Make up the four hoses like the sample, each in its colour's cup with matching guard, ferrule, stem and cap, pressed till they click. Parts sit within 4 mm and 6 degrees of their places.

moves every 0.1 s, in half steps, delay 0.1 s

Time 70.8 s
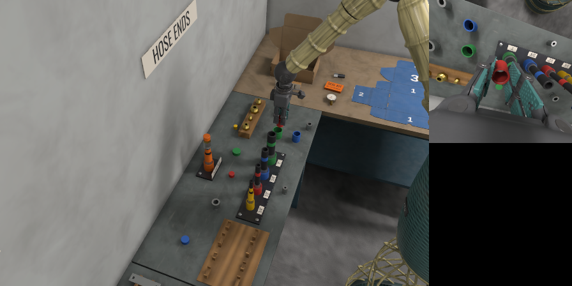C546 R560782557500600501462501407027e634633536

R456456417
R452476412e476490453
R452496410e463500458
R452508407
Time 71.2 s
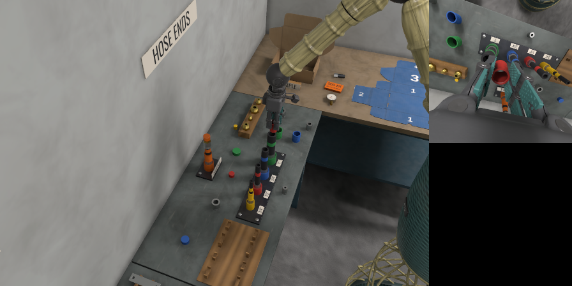C546 R550775539500600501462501407027e629630525

R452514407
R453516408
R455516412
R462512431
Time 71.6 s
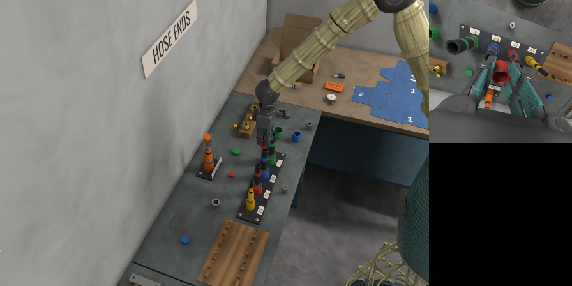C546 R538778517501600501462501407027e618632512

R474510452
R487504476
hold
hold
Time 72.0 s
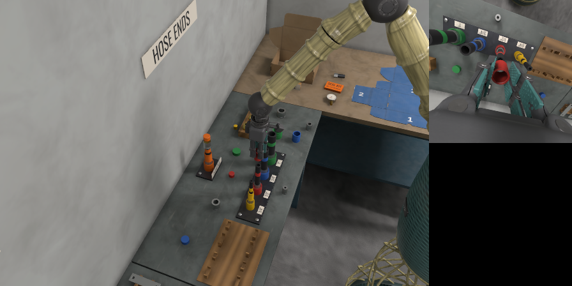C546 R534780510500600500462500407027e614633509

hold
R503520500
R506540500
R506546500
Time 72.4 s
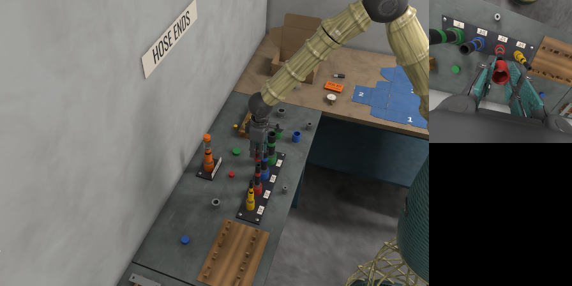C546 R535784510500600500463500407027e612635509

R501540501
R503532500
R501528499
R500538500
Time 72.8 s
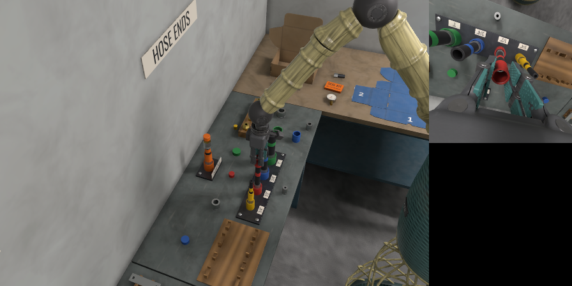C546 R535791510500600500463500407027e607639509

R500556500e466532509
R500574500
R500578500
R501578499
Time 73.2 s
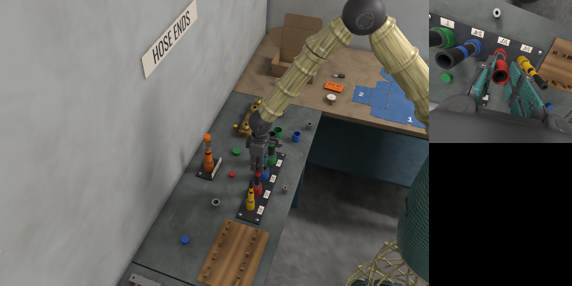C546 R535804511501600500463500407027e598647510

R501570499
R501552499
R501532499
R503514500
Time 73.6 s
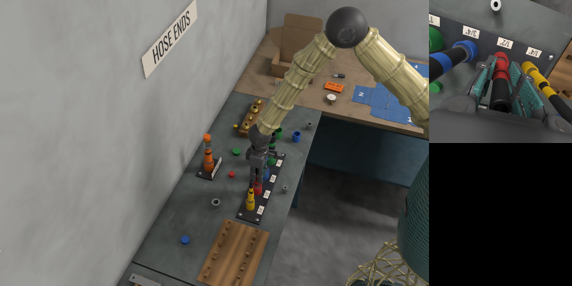C546 R535818511500600500463500407027e591655510

hold
R501502499
hold
R500500500500500500500
